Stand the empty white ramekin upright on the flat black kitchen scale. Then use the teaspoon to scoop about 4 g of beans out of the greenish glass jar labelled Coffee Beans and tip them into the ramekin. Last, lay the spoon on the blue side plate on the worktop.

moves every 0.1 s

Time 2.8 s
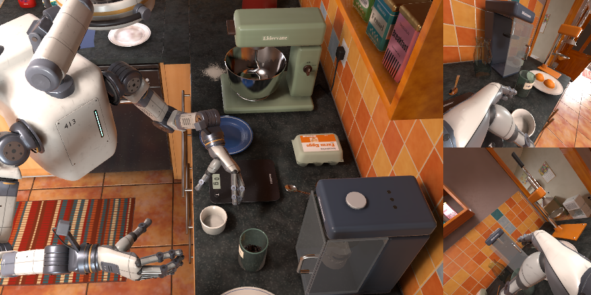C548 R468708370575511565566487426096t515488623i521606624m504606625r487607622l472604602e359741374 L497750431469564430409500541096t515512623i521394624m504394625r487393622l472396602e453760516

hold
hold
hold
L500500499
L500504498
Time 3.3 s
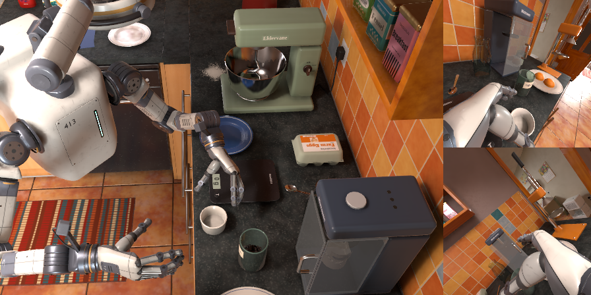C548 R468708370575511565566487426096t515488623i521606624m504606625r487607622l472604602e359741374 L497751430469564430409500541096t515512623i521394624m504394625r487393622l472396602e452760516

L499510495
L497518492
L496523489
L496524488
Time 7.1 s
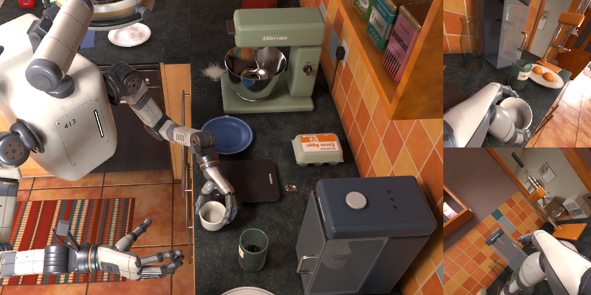C548 R468708370575511565566487426096t515488623i521606624m504606625r487607622l472604602e359741374 L493763421469564430409500541067t515493624i521411625m504410625r487410621l472415609e447763511

L507478511500497500500
L513483519500493500500
L518490527500490500500
L522496533500488500500
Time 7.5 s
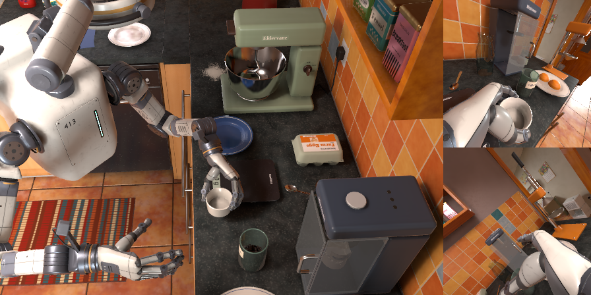C548 R468708370575511565566487426096t515488623i521606624m504606625r487607622l472604602e359741374 L499755429476564427405500532067t515493624i521411625m504410625r487410621l472415609e448762514

L525499537500487500500
L526500538500487500500
L526500537500487500500
L526501537500487500500
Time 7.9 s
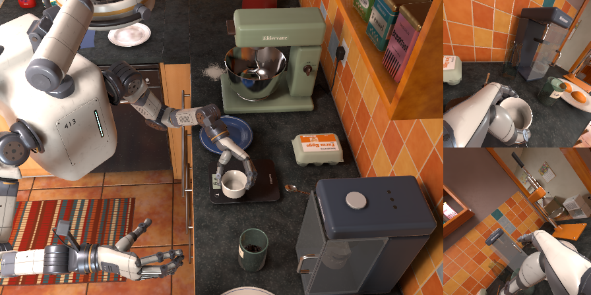C548 R468708370575511565566487426096t515488623i521606624m504606625r487607622l472604602e359741374 L511754446491564424401500512067t515493624i521411625m504410625r487410621l472415609e445761521

L525502536500487500500
L520505530501489500500
L515510523501492500500
L510514514500495500500
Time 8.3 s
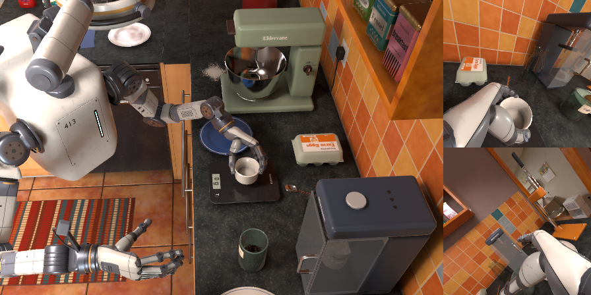C548 R468708370575511565566487426096t515488623i521606624m504606625r487607622l472604602e359741374 L520757459503564424400500496067t515493624i521411625m504410625r487410621l472415609e442760524

L505516507500497500500
L502514503
L500511500
L499507500
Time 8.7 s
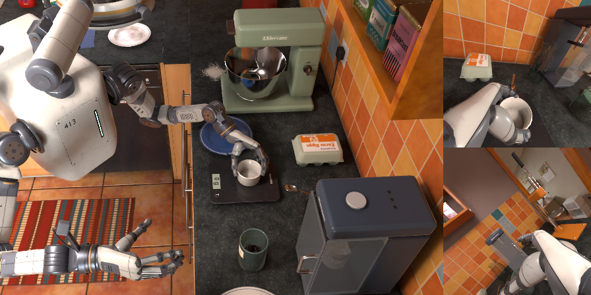C548 R468708370575511565566487426096t515488623i521606624m504606625r487607622l472604602e359741374 L522763461505564424400500493067t515493624i521411625m504410625r487410621l472415609e439761523

L500504500
hold
hold
hold
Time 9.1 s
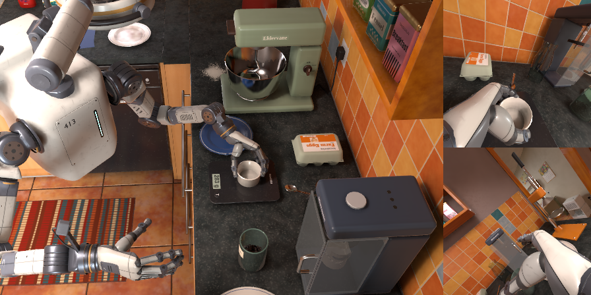C548 R468708370575511565566487426096t515488623i521606624m504606625r487607622l472604602e359741374 L522764461505564424400500493067t515493624i521411625m504410625r487410621l472415609e438761523

Lt500491500i499505500m500503500r501502500
Lt500499500i500499500m500500501r500500501
Lt500502500i500498500m500498500r500498500l500498500
Lt500504500i500496500m500496500r500496500l500495500
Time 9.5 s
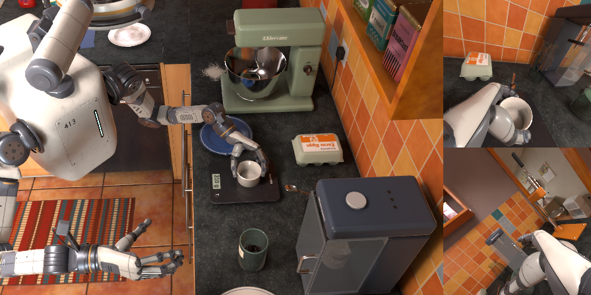C548 R468708370575511565566487426096t515488623i521606624m504606625r487607622l472604602e359741374 L522764461505564424400500493071t515495624i521410625m504409626r487409622l472414609e438761523

Lt500511500i500490500m500490499r500489499l500487496
Lt500519498i500485499m500486500r500485500l500484493
Lt500514499l500490495
hold
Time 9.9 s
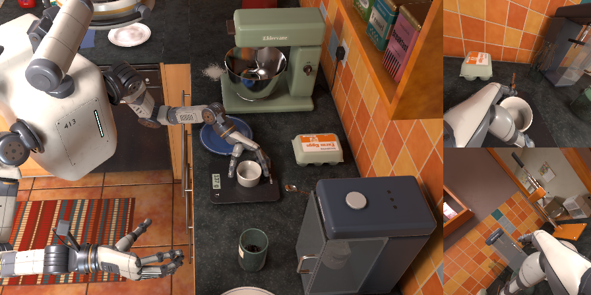C548 R468708370575511565566487426096t515488623i521606624m504606625r487607622l472604602e359741374 L522764461505564424400500493096t515510623i521396625m504397625r487396622l473402606e438761523

Ll499494497
Lt500499500
hold
hold
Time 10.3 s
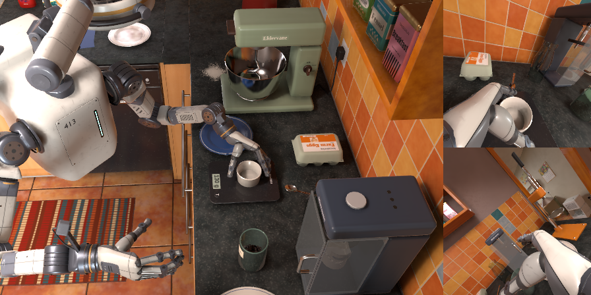C548 R468708370575511565566487426096t515488623i521606624m504606625r487607622l472604602e359741374 L522764461505564424400500493096t515512623i521395624m504394625r487393622l472396602e438761523

hold
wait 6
L499497500
L499494501
L500488502
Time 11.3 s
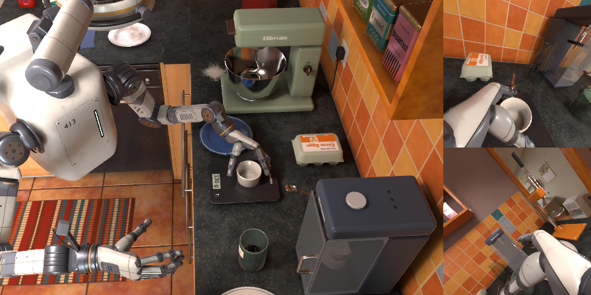C548 R468708370575511565566487426096t515488623i521606624m504606625r487607622l472604602e359741374 L522763461505564424400500493096t515512623i521395624m504394625r487393622l472395602e439761523

L500482503
L500476505
L500472507
L500468509
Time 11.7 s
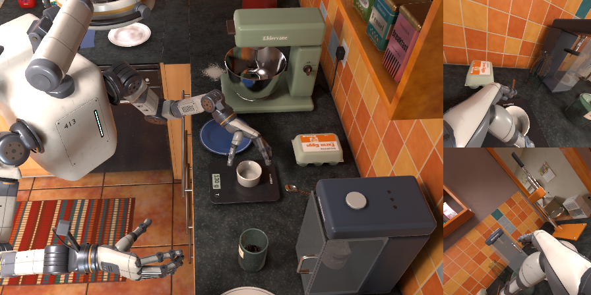C548 R468708370575511565566487426096t515488623i521606624m504606625r487607622l472604602e359741374 L522751464505564424400500493096t515512623i521395624m504394625r487393622l472395602e443759525

L500467510
L499469509
L499473508
L500481506
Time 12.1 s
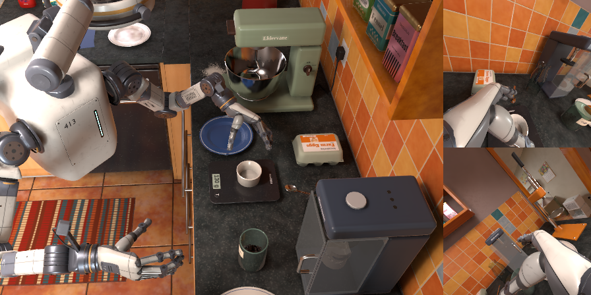C548 R468708370575511565566487426096t515488623i521606624m504606625r487607622l472604602e359741374 L521739467505564424400500493096t515512623i521395624m504394625r487393622l472395602e451755529

L500488504
L500495502
hold
hold
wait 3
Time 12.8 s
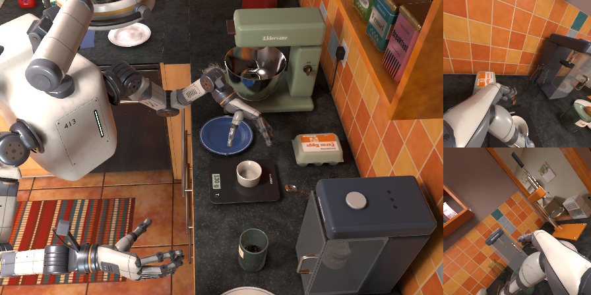C548 R468708370575511565566487426096t515488623i521606624m504606625r487607622l472604602e359741374 L521736469505564424400500493096t515512623i521395624m504394625r487393622l472395602e452754529

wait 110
Li499500500m500508500r500503500
Li497500499m500531494r500525500l501510505
Li495500499m501553473r501555484l504540505
Li495499499m502550456r502559459l507562484
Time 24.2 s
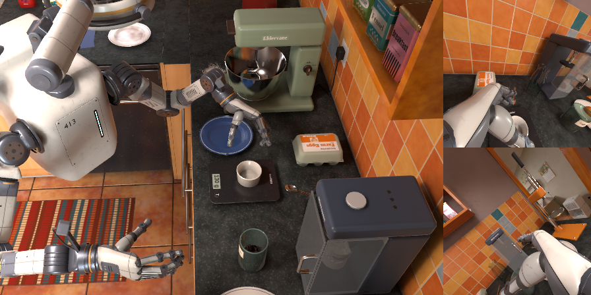C548 R468708370575511565566487426096t515488623i521606624m504606625r487607622l472604602e359741374 L521736469505564424400500493085t515512623i518397625m505426618r487421620l473410608e452754529

Lm501530457r503539446l506552458
Lr501513462l503526455
Lr501502484l500503474
Lr500500495l500499490
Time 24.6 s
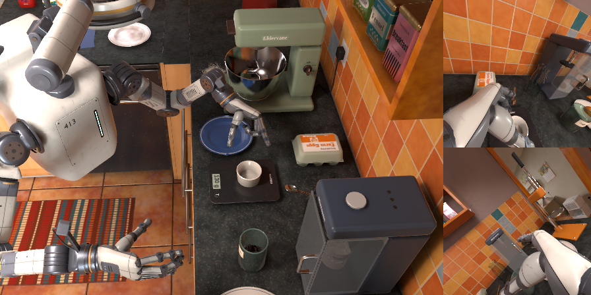C548 R468708370575511565566487426096t515488623i521606624m504606625r487607622l472604602e359741374 L521736469505564424400500493070t515512623i515397625m506456575r490460568l478462564e452754529

Lr500500498
hold
Ll501500499
Lt500486502i500508501
L502500499501501499500t500483500i500512501l500500499
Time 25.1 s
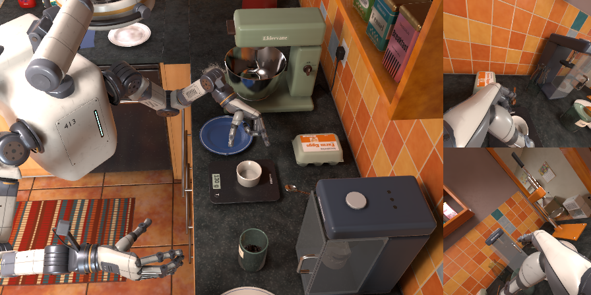C548 R468708370575511565566487426096t515488623i521606624m504606625r487607622l472604602e359741374 L521736468505564424400500494061t515505624i515403626m506456575r490460566l479461560e452754529

L504500498502503497500t500484496i500511500
L506500498503505495500t500488490
L507500497504507494500t501488484i500507489
L510500495506509492500t501489487i501511482
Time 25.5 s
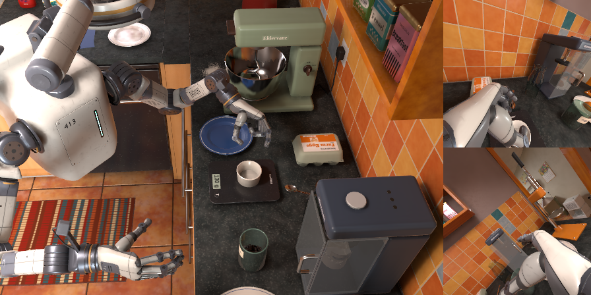C548 R468708370575511565566487426096t515488623i521606624m504606625r487607622l472604602e359741374 L524736467504568427400508503035t516486612i515416621m506456575r490460566l478461560e454753530

L512501494508511490500t501488492i501510484
L513501494508512490500t501490497i501509491
L513500494508512490500t501494499i501510498
L513500494508512489500t500498499i500505499
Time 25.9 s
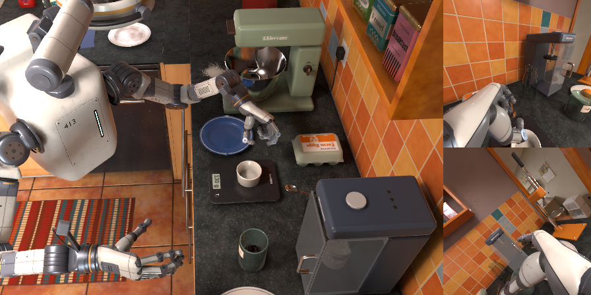C548 R468708370575511565566487426096t515488623i521606624m504606625r487607622l472604602e359741374 L530737465502577436405521523018t517476607i517429608m506456575r490460566l478461560e460748532

L513501495508512489500t500501500i501505500
L513501494507512489500
L513500494507512489500t500498500i500503500
L513500494508512489500t500500499m500500499
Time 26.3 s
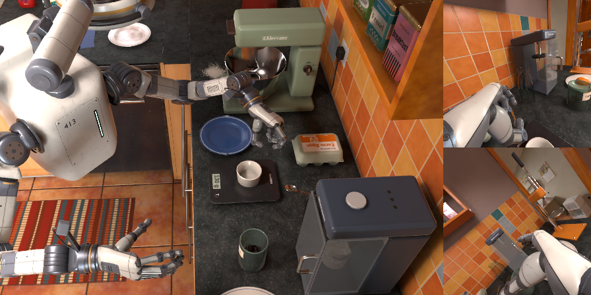C548 R468708370575511565566487426096t515488623i521606624m504606625r487607622l472604602e359741374 L536737463504583445416532543016t517476607i517432608m506457575r490460566l478461560e466743532

L512501494508512489500t500500499
L512501494508512489500t500499499i500503499
L513501494508512489500t500495499i501506498m501500497r500500498l501499498
L513501494508512489500t500500501i500500501m500500499r500500499l501500500
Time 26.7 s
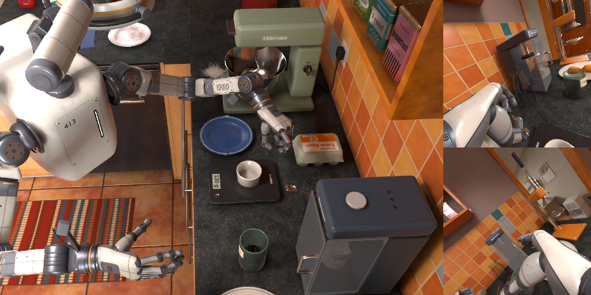C548 R468708370575511565566487426096t515488623i521606624m504606625r487607622l472604602e359741374 L542738460509589455431538562012t517473605i518436607m506457572r490460565l479461559e472738531

L512501494508512490500t500500501i500498501m500500501r500500501
L512500494508512489500t500501501r500500501
L512501494508512489500
L512501494508512489500
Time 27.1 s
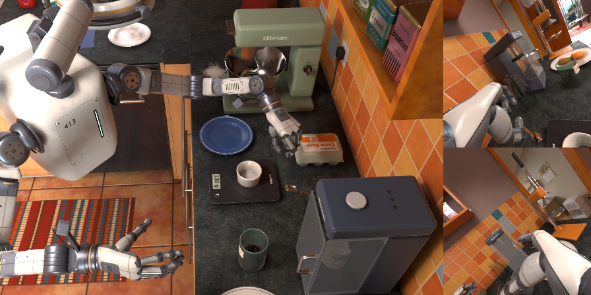C548 R468708370575511565566487426096t515488623i521606624m504606625r487607622l472604602e359741374 L547739458515592464451539578014t517474606i517432608m506457574r490460566l479461560e478733527

L512501494508512489500
L512501494508512489500
L512502494508512490500
L512502494508512490500
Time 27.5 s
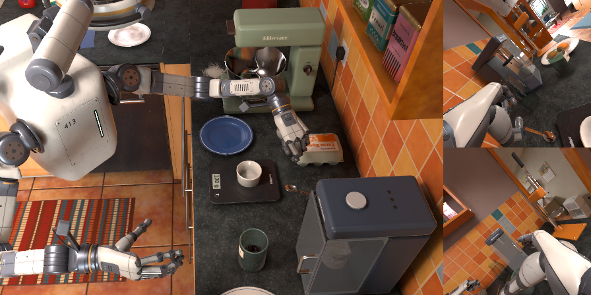C548 R468708370576511565566487426096t515488623i521606624m504606625r487607622l472604602e359741374 L552739456523593471470535589014t517474606i518432608m506457574r490460566l479461560e483730521

L512501494508513489500
L512501494508512489500
L512501494508512489500
L512502494508512489500
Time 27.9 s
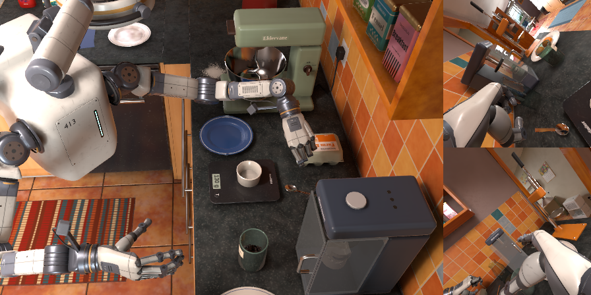C548 R468708370576511565566487426096t515488623i521606624m504606625r487607622l472604602e359741374 L558740454533592477492527596014t517474606i518432608m506457574r490460566l479461560e488726514

L512502494508512489500
L512502495508512489500
L512501495508512489500
L512501495507512490500
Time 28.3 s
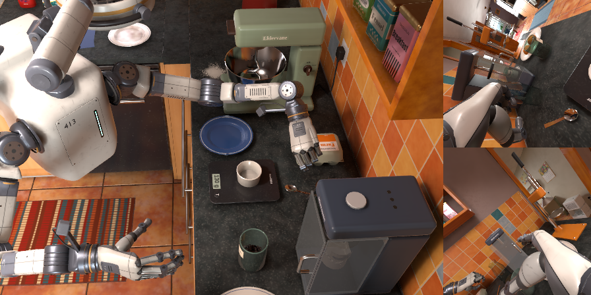C548 R468708370575511565566487426096t515488623i521606624m504606625r487607622l472604602e359741374 L564740451545587481516513598014t517474606i518432608m506457574r490460566l479461560e491721507

L511502495507511490500
L510502496507510491500
L507501497505508493500
L504500498503505496500
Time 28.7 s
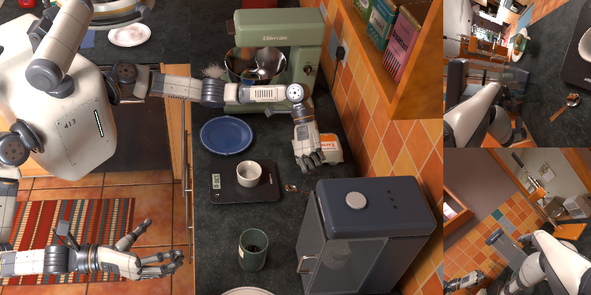C548 R468708370575511565566487426096t515488623i521606624m504606625r487607622l472604602e359741374 L568741450552583482531502595014t517474606i518432608m506457574r490460566l479461560e494716501

L503500499502502498500
hold
hold
hold
R500503500 L500503500
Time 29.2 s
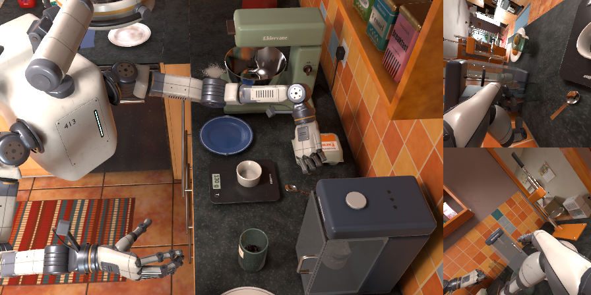C548 R468708370575511565566487426096t515488623i521606624m504606625r487607622l472604602e359741374 L569741449553583482531500595014t517474606i517432608m506457574r490460566l479461560e494715500

R500509500e500509500 L500510500e500509500
R500517500e500518500 L500517500e500517500
R500524500e500522501 L500524500e500522500
R500524500e499521501 L500524500e500522500
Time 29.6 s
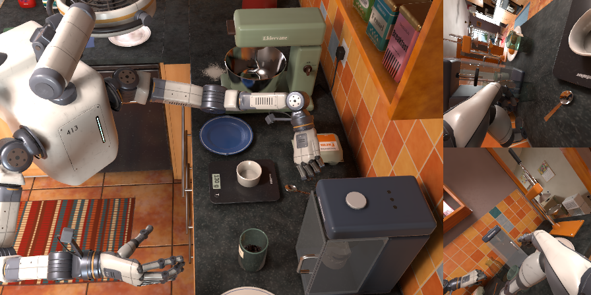C548 R468716370575511565566487426096t515488623i521606624m504606625r487607622l472604602e359748374 L569750450553583483531500595014t517474606i517432608m506457574r490460566l479461560e494722500

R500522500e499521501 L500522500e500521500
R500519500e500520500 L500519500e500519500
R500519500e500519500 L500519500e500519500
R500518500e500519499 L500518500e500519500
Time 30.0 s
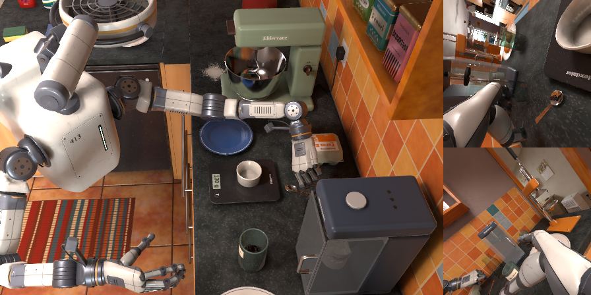C548 R468725370576511565566487426096t515488623i521606624m504606625r487607622l472604602e359757375 L569759450553583482531500595014t517474606i518432608m506457574r490460566l479461560e494731500

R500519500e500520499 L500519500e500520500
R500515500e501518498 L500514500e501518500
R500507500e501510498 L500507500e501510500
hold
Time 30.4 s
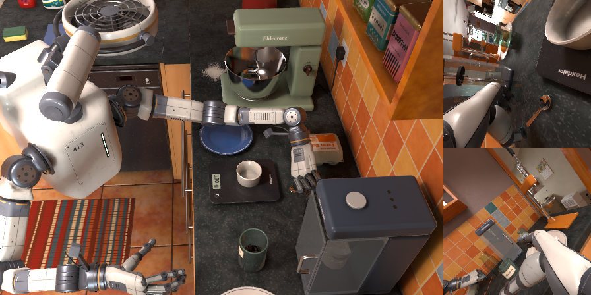C548 R468730370575511565566487426096t515488623i521606624m504606625r487607622l472604602e359764374 L569763449553583482531500595014t517474606i518432608m506457574r490460566l479461560e494738500

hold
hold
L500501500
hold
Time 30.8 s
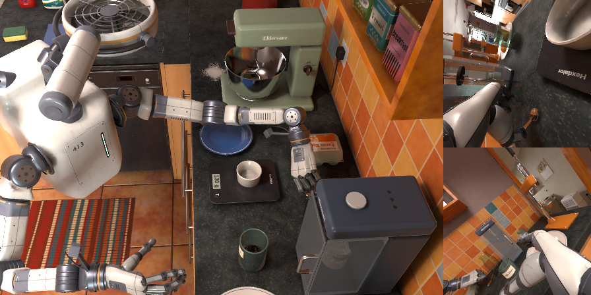C548 R468730370575511565566487426096t515488623i521606624m504606625r487607622l472604602e359764374 L569763450553583482531500595014t517474606i518432608m506457574r490460566l479461560e494738500

hold
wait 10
Lt500501500i499499500
L502501500500498500500t499508500i499492500
L505502499500496500500
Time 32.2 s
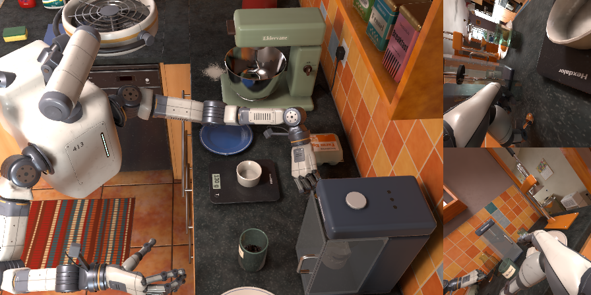C548 R468730370575511565566487426096t515488623i521606624m504606625r487607622l472604602e359764374 L570764450553583483529500596021t517478606i517428608m506457574r490460566l479461560e494738500

L508505498500492501500
L511506498500488501500t500502500
L513507498500486501500
L514508498501485501500
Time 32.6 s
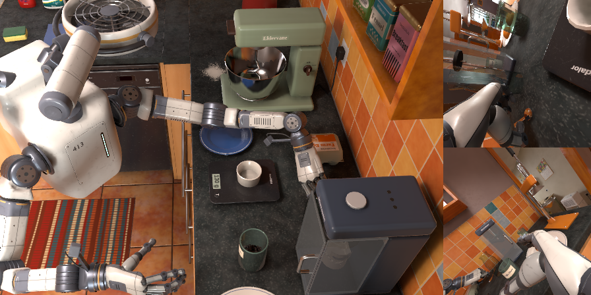C548 R468730370575511565566487426096t515488623i521606624m504606625r487607622l472604602e359764374 L575767449554584493512500599026t516482606i516424608m506457574r490460566l479461560e494738497

L513508498501486501500
L511509498500488501500
L508510499500492500500
L504511499500496500500
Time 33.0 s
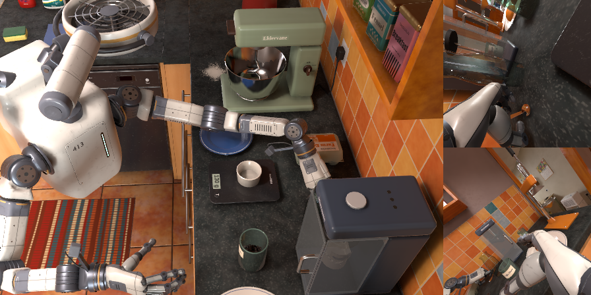C548 R468730370575511565566487426096t515488623i521606624m504606625r487607622l472604602e359764374 L579771449553585502496500600026t516482606i516424608m506457574r490460566l479461560e494737494

L501509500
L500506500
hold
L500501500
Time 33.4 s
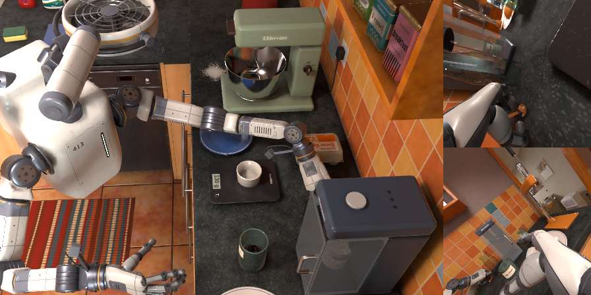C548 R468730370575511565566487426096t515488623i521606624m504606625r487607622l472604602e359764374 L579773449553585502496500600026t516482606i516424608m506457574r490460566l479461560e494738494

hold
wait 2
L501503499
L501506498
L501507497
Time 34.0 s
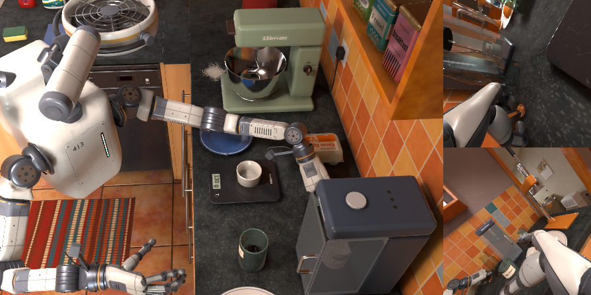C548 R468730370575511565566487426096t515488623i521606624m504606625r487607622l472604602e359764374 L579774448553585502496500600026t516482606i516424608m506457574r490460566l479461560e494738493

L500506499
L500505500
L500505500
L500505500
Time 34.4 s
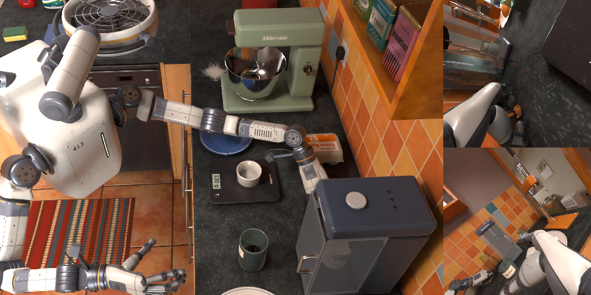C548 R468730370575511565566487426096t515488623i521606624m504606625r487607622l472604602e359764374 L579777448553585502496500600026t516482606i516424608m506457574r490460566l479461560e493739492

L500504500
L500503500
hold
hold
Lt501495500i501505500
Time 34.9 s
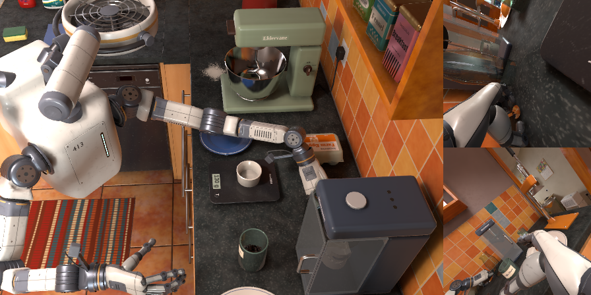C548 R468730370575511565566487426096t515488623i521606624m504606625r487607622l472604602e359764374 L579777448553585502496500600026t516482606i516425608m506457574r490460566l479461560e493739492

hold
hold
L499501501i500505500
Li500505500
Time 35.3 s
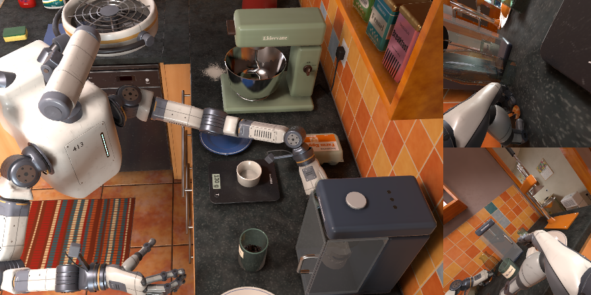C548 R468730370575511565566487426096t515488623i521606624m504606625r487607622l472604602e359764374 L579777448553585502496500600019t517477606i517430607m506457574r490460566l479461560e493740492

Lt499504500i500505500
Li500505500
Li500505500
hold
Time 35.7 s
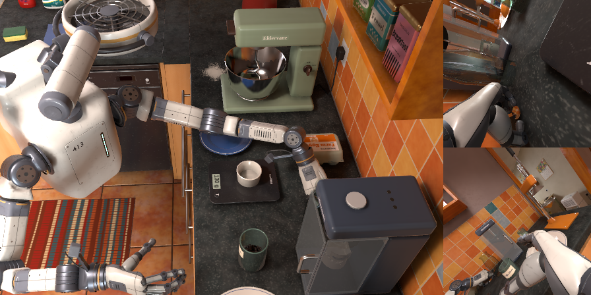C548 R468730370575511565566487426096t515488623i521606624m504606625r487607622l472604602e359764374 L579777448553585502496500600019t516480606i518435607m506457574r490460566l479461560e493740492

Li500504500
Li500504501
L501501500i500504501
Li500505500
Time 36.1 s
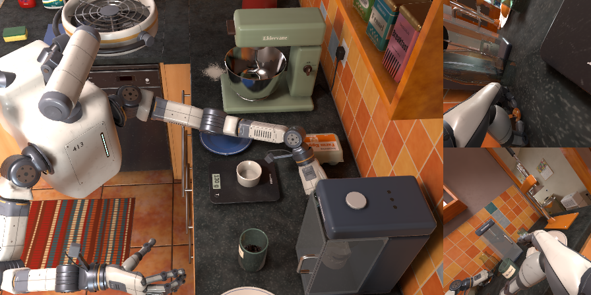C548 R468730370575511565566487426096t515488623i521606624m504606625r487607622l472604602e359764374 L579777448553585502496500600018t516481606i518439608m506457574r490460566l479461560e493739492

Li500505500
Li500505500
L500501501i500505500
Lt500498500i500501500
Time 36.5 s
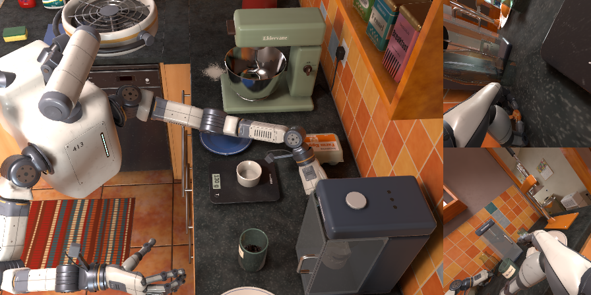C548 R468730370575511565566487426096t515488623i521606624m504606625r487607622l472604602e359764374 L579777448553585502496500600016t516481606i518443608m506457574r490460566l479461560e493739492

L500501501t501495499i501502498m500500498r500499498l500500498
Lm500500497r500500497l500500497
Lt501496499i501503499m500500497r500500497
Lt500499500i500501500m500500497r500500497l501500497
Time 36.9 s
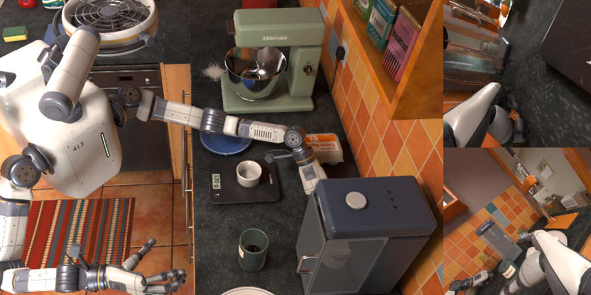C548 R468730370575511565566487426096t515488623i521606624m504606625r487607622l472604602e359764374 L579777448553585502496500600011t517477606i519445606m506457572r490460564l479461557e493739492

Lt500499500i500501500m500500497l500499498
Li500502500r500499498
hold
Lt500499500
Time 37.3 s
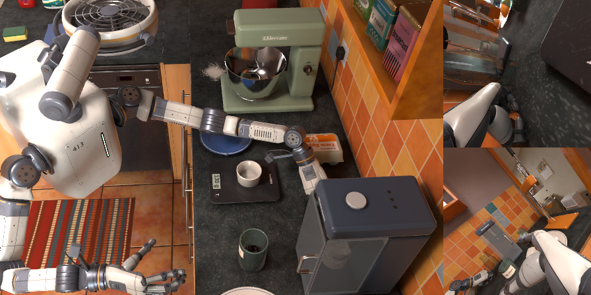C548 R468730370575511565566487426096t515488623i521606624m504606625r487607622l472604602e359764374 L579777448553585502496500600009t517476606i519447607m506457569r490459561l478460555e493740492

Lt500499500i500501500
Li499499500
Lt500501500i498492501m500500502r500500502l500500502
Li498484501r500499503l501501503
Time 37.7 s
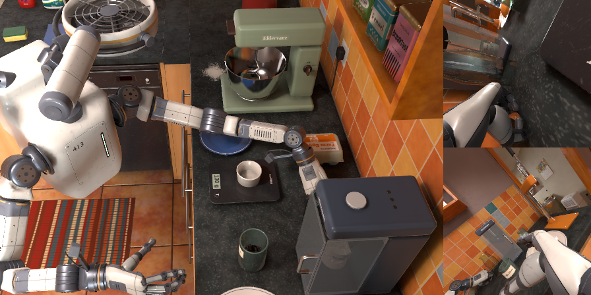C548 R468730370575511565566487426096t515488623i521606624m504606625r487607622l472604602e359764374 L579777448553585502496500600009t517475606i519445607m506457569r490459561l478460555e493740492

L500499499t500502501i498483501m500500502r500499503
Li498486500m500500502r500500502l501501503
L500500500i499494500m500500504r500500502l500500502
Li500499500r500501501
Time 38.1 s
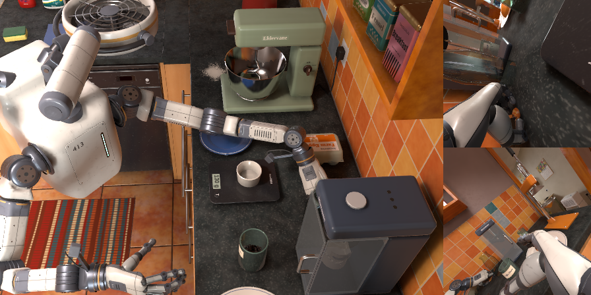C548 R468730370575511565566487426096t515488623i521606624m504606625r487607622l472604602e359764374 L579777448553585502496500600020t517477607i517427607m506457572r490459565l479461559e493739492

Lr500501501
Lr500501501
Li500501500
L500499500
L500498500
L500496500
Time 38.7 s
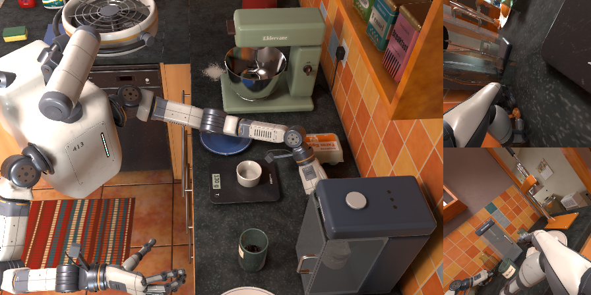C548 R468730370575511565566487426096t515488623i521606624m504606625r487607622l472604602e359764374 L579777448553585502496500600019t517477607i517429607m506457574r490460566l479461560e493739492

L501494500
L502493499500499499500
L505494498500498497500
L509496498500497495500
